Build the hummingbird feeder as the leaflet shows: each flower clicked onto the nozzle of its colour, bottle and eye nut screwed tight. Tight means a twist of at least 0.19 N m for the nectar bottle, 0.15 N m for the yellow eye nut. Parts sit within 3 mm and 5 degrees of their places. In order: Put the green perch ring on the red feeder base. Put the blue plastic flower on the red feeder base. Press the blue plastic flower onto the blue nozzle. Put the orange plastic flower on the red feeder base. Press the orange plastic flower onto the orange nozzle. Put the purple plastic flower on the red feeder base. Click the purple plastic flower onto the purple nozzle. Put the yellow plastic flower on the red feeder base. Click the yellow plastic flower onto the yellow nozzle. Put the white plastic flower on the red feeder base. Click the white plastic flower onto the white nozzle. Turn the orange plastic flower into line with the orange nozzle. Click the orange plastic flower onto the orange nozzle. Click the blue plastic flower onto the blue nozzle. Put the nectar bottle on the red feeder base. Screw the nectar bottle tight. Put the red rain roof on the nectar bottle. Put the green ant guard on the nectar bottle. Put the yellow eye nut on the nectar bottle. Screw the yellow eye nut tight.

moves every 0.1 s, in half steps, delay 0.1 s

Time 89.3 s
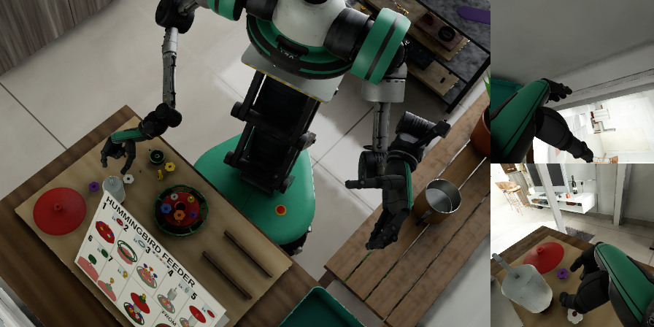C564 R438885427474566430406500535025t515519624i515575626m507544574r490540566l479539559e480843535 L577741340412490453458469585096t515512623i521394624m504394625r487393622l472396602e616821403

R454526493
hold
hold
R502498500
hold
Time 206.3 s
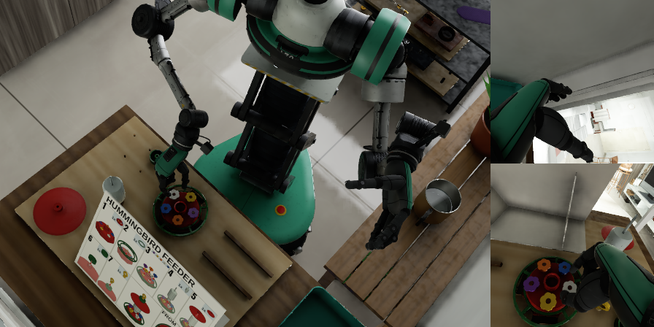C564 R491877409525591468420500440021t515522624i515572625m507543571r490540562l478539556e465832518 L577741340412490453458469585096t515512623i521394624m504394625r487393622l472396602e616821403

R552504467511440493500m500500502e486482460
R547528471509446495500m500500502r500500502l500500502
R536540477506458497500r500500502l500500501
R519530488502476498500
R506512497
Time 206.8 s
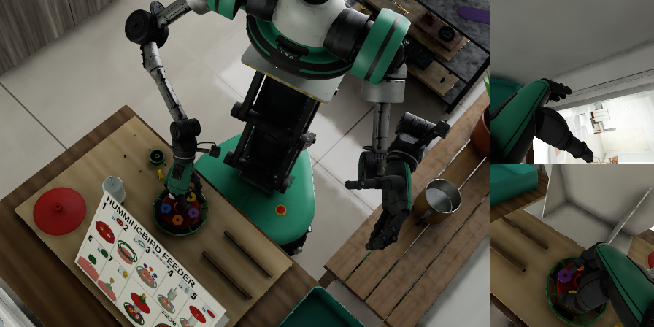C564 R503881403538592490455508411021t515522624i515572625m507543574r490540566l479539559e464830509 L577741340412490453458469585096t515512623i521394624m504394625r487393622l472396602e616821403

hold
hold
R502512500
R502526500502500500500
R502528500
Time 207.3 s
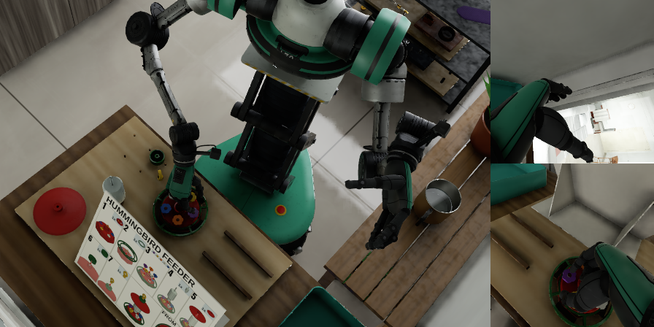C564 R503882403538592490456508410021t515522624i515572625m507543574r490540566l479539559e464831510 L577741340412490453458469585096t515512623i521394624m504394625r487393622l472396602e616821403

R502524500
R504524500
R504530502
R506530505502500498500i500502501
Ri499504501
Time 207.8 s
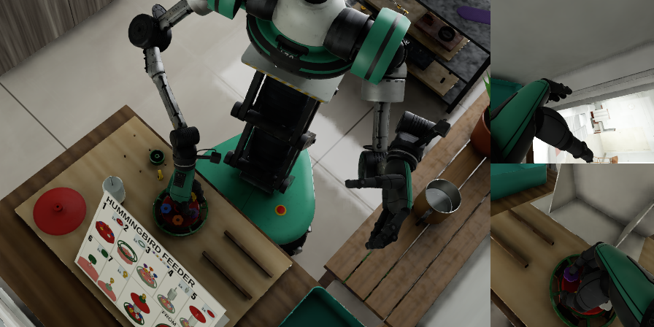C564 R503887402537592488456506410019t515522624i516569624m507543574r490540566l479539559e466833509 L577741341412490453458469586096t515512623i521394624m504394625r487393622l472396602e616821403

Ri499505502
Ri499506502
R507524507i499507502
R505506509i499508502
R500490504i499508502
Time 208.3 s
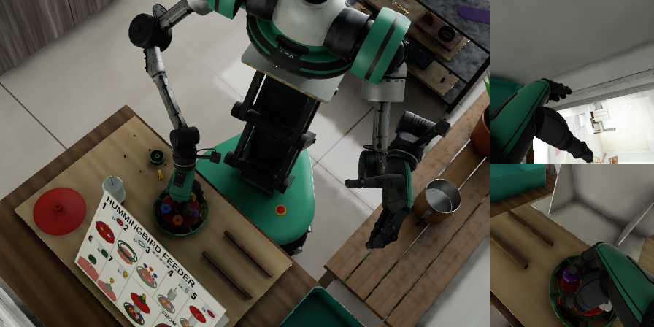C564 R503886402537592488456506410020t515522624i515570625m507543574r490540566l479539559e466833510 L577741341412490453458469586096t515512623i521394624m504394625r487393622l472396602e616821403

R491492487498502502500i499506502
R485500470489506505500
R488516477487506507500i500497499
R495524489489504507500i501495499
R498518498
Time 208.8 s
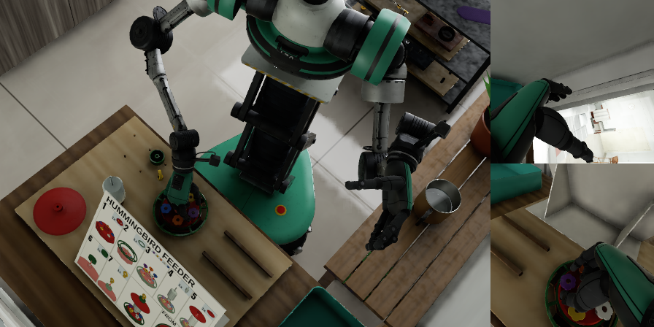C564 R501887398535592483453501412023t515522624i514576627m507543574r490540566l479539559e467834509 L577741340412490453458469585096t515512623i521394624m504394625r487393622l472396602e616821403

R500506500
hold
hold
Rt501505500i500493499
hold
Rt500505500i500494500
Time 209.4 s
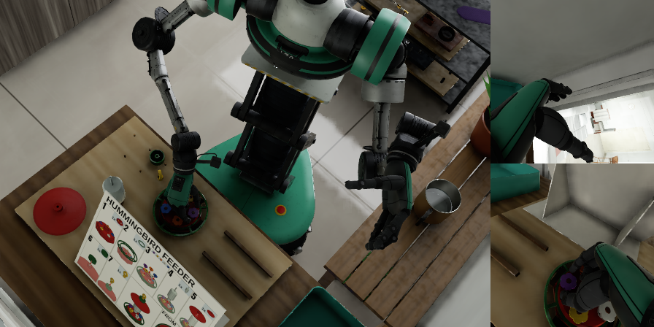C564 R500889398533592480453498412017t515524624i515569625m507543574r490540566l479539559e468835509 L577741340412490453458469585096t515512623i521394624m504394625r487393622l472396602e616821403

Rt500501500i500499500
Rt500507498i501493498m500500499r500500499l500500499
Rt501513496i502486496m500500497r500500497l500500497
Rt501517495i502483495l501500497
Rm500500497r500500497
R500496500498502500500m500500497r500500497l501501498
R500492500m500500497l500500498
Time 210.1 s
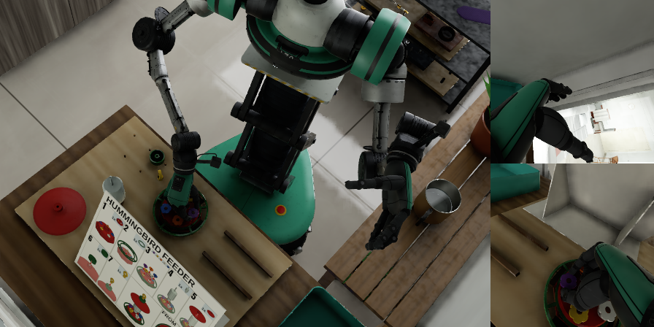C564 R501889398533592480452498412014t515526624i515567625m507543570r491540563l479539556e468835510 L577741340412490453458469585096t515512623i521394624m504394625r487393622l472396602e616821403

R500492500m500500497r499500497l500500498
Rm500500497r499500497l500500498
hold
Rm500500497r500501497l500501498
hold
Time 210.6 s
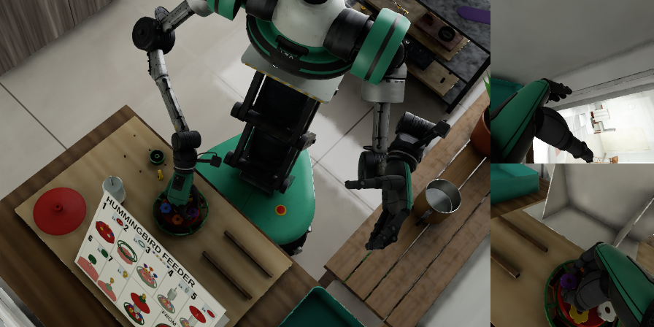C564 R500888398533592479452498412014t515526624i515567625m507544565r490540558l479540553e468835510 L577741340412490453458469585096t515512623i521394624m504394625r487393622l472396602e616821403

Rt501508498i501492498m500500499r500500499
R500500500t501500500i501500500m500500502r500499502l500499501
R500502500t500499500i500501500
R500504500t500499500i500502500r500500501
R500500500t500498500i500502500
R500492502t500498500i500502500
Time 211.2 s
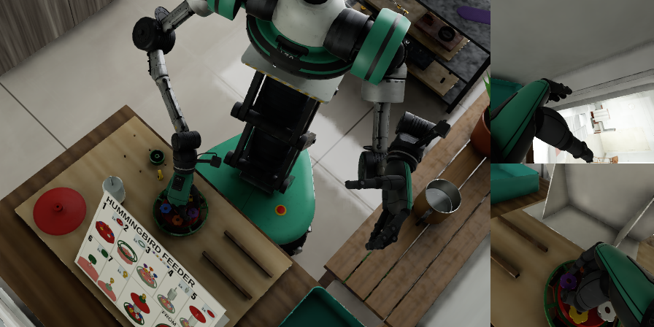C564 R500889398533592479452498412017t515524624i515569625m507544566r490540559l478540553e468835510 L577741340412490453458469585096t515512623i521394624m504394625r487393622l472396602e616821403

R498472502500496500500t500498500e486484499
R498446504500490500500i500502500m500500503r500500502l501500502e474470499
R495422508502478500500m500500505r500500504e460454500
R492408515504460500500m499500506r500499504l500500504
R488416519506446501500m499500505r500500502
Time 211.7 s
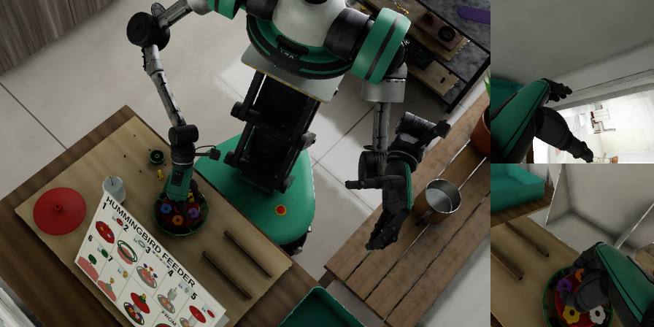C564 R500876399534592484462498408020t515522624i515572625m507543570r490540562l479539555e460826510 L577741340412490453458469585096t515512623i521394624m504394625r487393622l472396602e616821403

R488436521506438501500t500499500m500500502r500500502l500500503
R490460521506436501500m500500502r500500502
R490482519506436501500r500500502l500500502
R490498519506438501500
R492508521506438501500r500501501
